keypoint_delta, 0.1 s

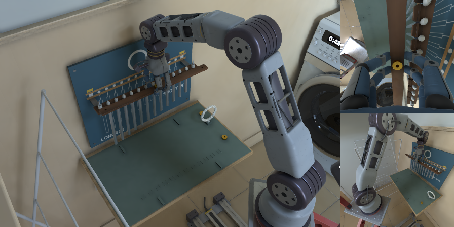R -55 816 944, 0 100 0, -57 0 82, 23, tips 19 -19 146, 18 20 145, -18 20 146, -18 -20 146. Base. Camera 1165, -1 71 70, 100 1 0

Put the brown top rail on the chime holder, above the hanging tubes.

R478484530491500514508500489t500527487i500463480m500462479r500537480 B500500500
